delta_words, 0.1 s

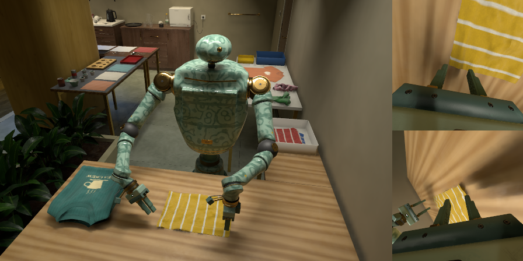R -207 930 854, 62 71 -34, -63 70 33, 34. L 133 935 789, -4 100 -1, 16 1 99, 47. Base. Camera 1801, 0 51 86, 100 0 0

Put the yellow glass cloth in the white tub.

R right 3 up 1 tipnear 2 ccw 3 tipleft 2 open 3 L left 1 away 7 ccw 2 B500500500
